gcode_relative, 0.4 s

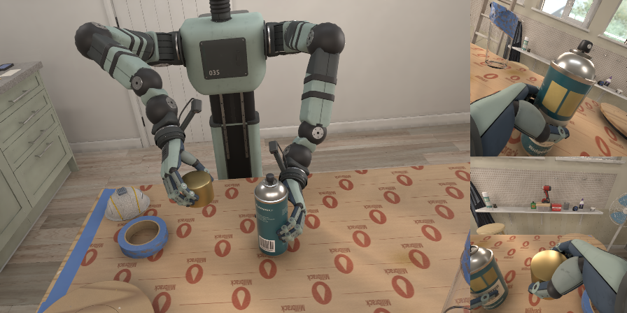R 668 -42 156, 29 66 -69, 91 -41 0, 55, tips 12 6 104, 18 71 105, 4 75 105, -10 75 102. L 696 94 72, 56 -77 -31, -81 -59 0, 57, tips 12 -5 104, 17 -74 105, 4 -76 105, -11 -76 102. Camera 1225 69 579, -84 -5 -54, 0 100 -9

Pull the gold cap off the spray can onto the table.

T1 G91 G1 X-2.0 Y-10.1 Z-81.5 A0.0 B0.0 C0.0 S40.0
T1 M100 (thumb) 1.3 -0.2 0.6
T2 G91 G1 X0.3 Y0.3 Z-1.2 A0.1 B-0.1 C16.0 S42.7
